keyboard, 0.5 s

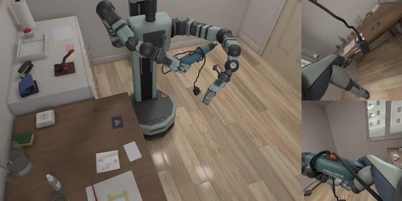R 168 634 793, 83 48 29, 39 -11 -92, 21, tips 11 16 102, 18 54 105, 7 47 103, -10 46 100. L 316 850 785, -11 98 -14, 71 18 68, 81, tips 13 11 103, 18 -89 104, 3 -90 105, -11 -90 102. Camera 1025, 0 74 67, 100 0 0

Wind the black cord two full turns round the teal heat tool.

R> x15
